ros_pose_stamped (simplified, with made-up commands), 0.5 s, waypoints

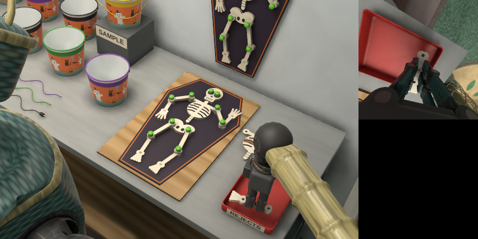R 583 -264 60, 0 0 -100, -93 -36 1, 11. Camera -102 -589 1057, 53 48 -70, 70 -71 5
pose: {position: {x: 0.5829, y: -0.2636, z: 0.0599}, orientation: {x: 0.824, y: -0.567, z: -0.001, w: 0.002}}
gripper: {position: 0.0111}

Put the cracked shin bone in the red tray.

pose: {position: {x: 0.5818, y: -0.2606, z: 0.0277}, orientation: {x: 0.824, y: -0.567, z: -0.002, w: 0.002}}
gripper: {position: 0.0004}
